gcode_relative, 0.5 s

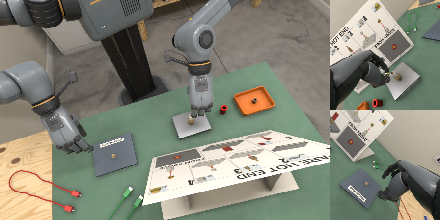R 482 -306 144, 5 -1 -100, 100 -8 5, 24, tips 17 18 123, 26 74 125, 6 44 75, -13 41 67. L 564 38 104, 4 -2 -100, -90 43 -4, 1, tips 17 -34 123, 24 -58 125, 6 -45 65, -14 -43 58. Base. Camera 782 -133 653, -45 14 -88, 50 86 -11

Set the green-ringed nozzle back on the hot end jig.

T1 G91 G1 X0.2 Y-1.1 Z0.1 A-0.1 B-0.2 C-0.3 S24.3
T2 G91 G1 X-0.5 Y-10.7 Z-0.5 A-0.2 B-0.3 C0.8 S0.0
